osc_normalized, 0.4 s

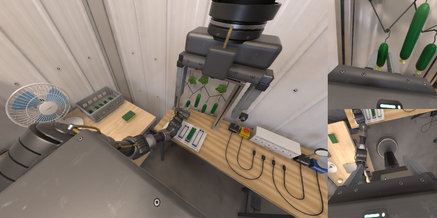R 312 55 621, 0 0 -100, 0 -100 0, 110. L 734 198 171, 99 -4 15, -4 -100 0, 26. Base. Camera 118 41 782, 57 35 -74, 52 -85 0

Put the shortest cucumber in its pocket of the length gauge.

[0.000, 0.000, 0.000, 0.000, 0.000, 0.000, -1.00, -0.137, 0.009, 0.066, 0.009, 0.109, 0.001, 0.68, 0.000, 0.000, 0.000]
